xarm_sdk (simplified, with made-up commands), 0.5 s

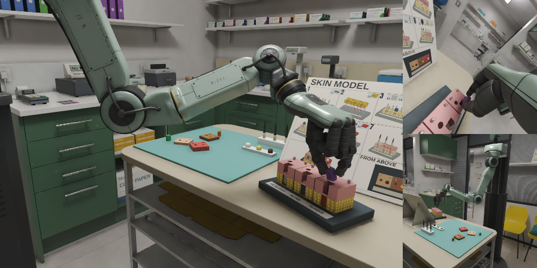R 397 -485 114, -7 -20 -98, -13 -97 21, 5, tips 19 39 148, 21 72 150, 8 54 76, -13 51 67. Base. Camera -218 -681 347, 71 65 -27, 67 -74 1
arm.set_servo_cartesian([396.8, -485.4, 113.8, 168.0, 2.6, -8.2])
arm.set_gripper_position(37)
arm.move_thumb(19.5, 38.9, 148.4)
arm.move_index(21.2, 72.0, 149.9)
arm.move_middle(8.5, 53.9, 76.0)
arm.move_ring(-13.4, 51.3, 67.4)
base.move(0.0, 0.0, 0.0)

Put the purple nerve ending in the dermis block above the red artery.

arm.set_servo_cartesian([397.8, -481.4, 105.5, 169.9, 2.2, -7.7])
arm.set_gripper_position(0)
arm.move_thumb(20.5, 48.8, 145.5)
arm.move_index(22.2, 63.1, 147.1)
arm.move_middle(8.4, 53.2, 76.7)
arm.move_ring(-13.3, 50.5, 67.8)
